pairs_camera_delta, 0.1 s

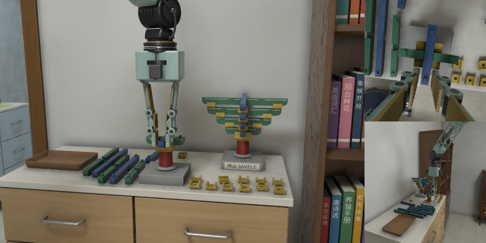R -57 45 1045, 1 98 19, 98 3 -19, 26. Camera 378, -1 -98 -19

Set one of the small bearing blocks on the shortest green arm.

position x=+3 y=-22 z=-5 rotation rx=+0.5 ry=-0.5 rz=-0.1
